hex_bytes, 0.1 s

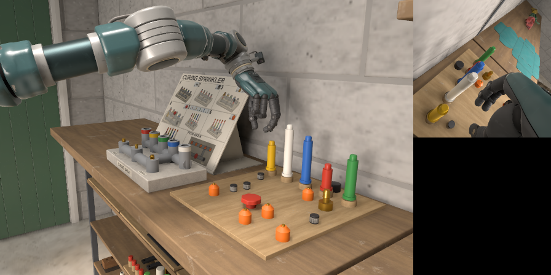R 142 168 858, -1 100 0, 67 1 -74, 27, tips 15 26 125, 23 68 125, 7 68 125, -10 40 66, -21 39 59. Base. Camera 322, 0 23 97, 100 0 0

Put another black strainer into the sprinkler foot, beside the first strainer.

8008028F5800800800B86800800800800800800800800800800800800800800800800800800
